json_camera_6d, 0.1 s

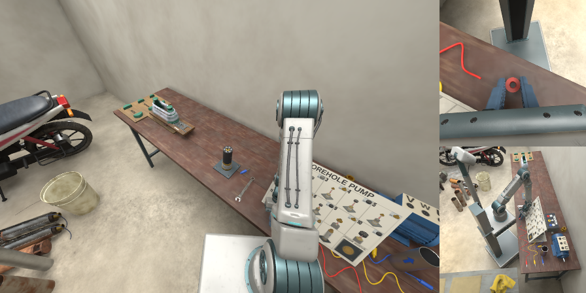R 250 353 733, -9 96 28, -99 -13 12, 23. Base. Camera 794, 0 -69 -73
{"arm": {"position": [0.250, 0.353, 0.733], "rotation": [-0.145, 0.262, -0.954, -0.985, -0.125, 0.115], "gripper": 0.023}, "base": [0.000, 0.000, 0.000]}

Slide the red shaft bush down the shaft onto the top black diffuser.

{"arm": {"position": [0.250, 0.345, 0.724], "rotation": [-0.145, 0.262, -0.954, -0.985, -0.125, 0.116], "gripper": 0.013}, "base": [0.000, 0.000, 0.000]}
